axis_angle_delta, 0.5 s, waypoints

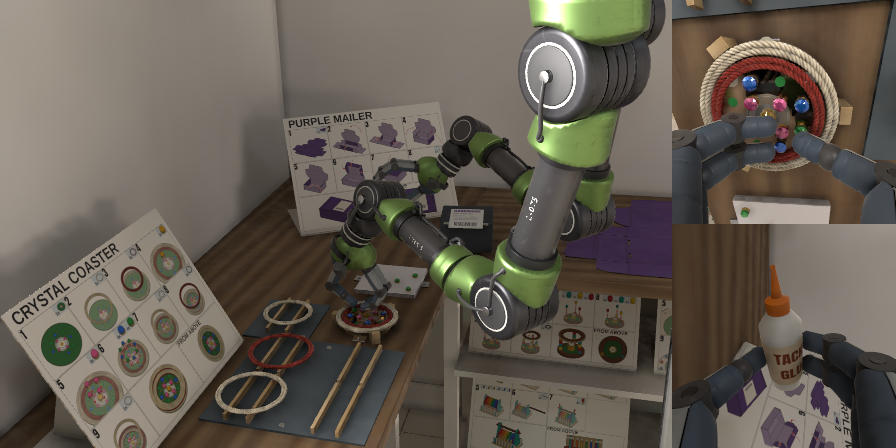R 579 -382 932, 90 38 -21, 18 12 98, 26, tips 0 -22 145, 12 21 146, -12 21 146. L 497 -26 814, -10 0 -100, 99 -5 -10, 12, tips 0 15 130, 12 -14 130, -12 -14 130. Base. Camera -30 1235 1546, 38 -84 -38, -92 -39 -5

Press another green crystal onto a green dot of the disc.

right position: 0.0 0.0 0.0; gripper: 1.1; thumb: 0.0 0.8 -0.2; index: 0.0 -0.6 -0.2; middle: 0.0 -0.6 -0.1
left position: -4.9 -13.8 1.2; rotation: -0.01 -0.93 0.37 5.6; gripper: 1.1; thumb: 0.0 0.0 0.0; index: 0.0 0.0 0.0; middle: 0.0 0.0 0.0
base: 0.0 0.0 0.0
